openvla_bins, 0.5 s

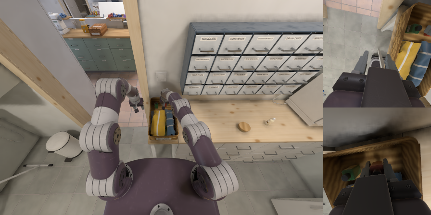R 31 -34 1017, 0 32 95, 100 0 0, 36. L -182 4 871, 1 45 89, 100 -1 0, 50. Base. Head 0 52. Camera 825, 0 -62 -78

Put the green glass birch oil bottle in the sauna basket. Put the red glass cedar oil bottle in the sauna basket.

128 135 137 128 128 128 88 128 128 128 128 128 128 136 128 128 128 128 128
